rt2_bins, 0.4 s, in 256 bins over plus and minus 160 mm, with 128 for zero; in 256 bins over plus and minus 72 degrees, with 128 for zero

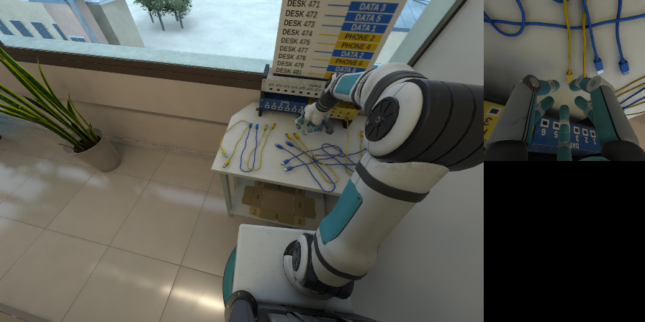R 627 -55 83, 26 11 -96, 45 86 22, 37, tips 0 -27 147, 26 -8 146, 16 22 147, -16 22 146, -26 -8 146. Base. Camera 15 193 616, 58 5 -81, 9 -100 0

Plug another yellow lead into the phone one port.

0 128 136 118 126 133 131 195 128 128 128 128 128 128 128 128 128 128 128 128 128 128 128 128 128 128
